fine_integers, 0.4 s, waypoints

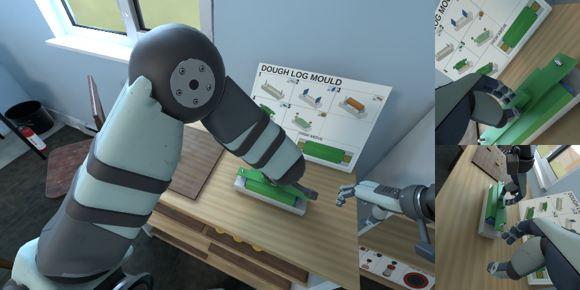R 438 -178 958, 0 1 -100, 53 85 1, 44, tips 12 11 104, 20 67 105, 5 67 105, -9 34 56. L 488 8 902, -1 1 -100, -100 -3 1, 10, tips 13 -28 104, 20 -50 105, 5 -51 104, -8 -36 47. Base. Head 24 47. Camera 127 31 1400, 62 28 -73, 41 -91 0
43846,-17757,95761,8605,30193,123,4392,1242,1090,10435,1982,6739,10531,510,6746,10507,-850,3381,5589,48831,849,90250,-22466,21874,210,1008,1286,-2780,10386,1979,-5037,10500,512,-5059,10441,-822,-3571,4723,0,0,0,4266,8188

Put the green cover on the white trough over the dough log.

43827,-17750,95768,8604,30193,117,4392,1259,1080,10433,1975,6764,10486,512,6730,10506,-851,3451,5543,48792,1048,91652,-22378,21964,242,1271,1303,-2767,10349,1992,-5255,10497,536,-5228,10362,-819,-3535,4756,-12,20,1,4261,8192
